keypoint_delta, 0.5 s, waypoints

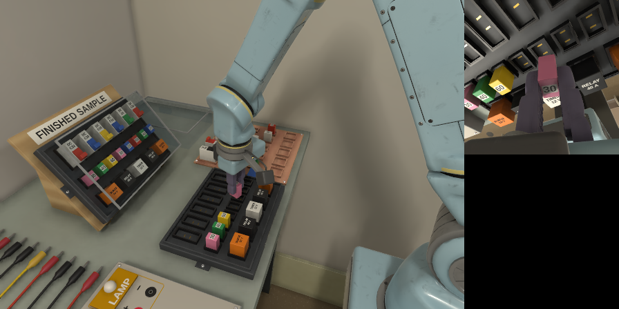R 9 422 492, 0 100 0, 66 0 75, 14. Base. Camera 1351, 1 57 82, 100 -1 0

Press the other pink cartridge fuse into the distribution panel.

R489514467512500500487500501
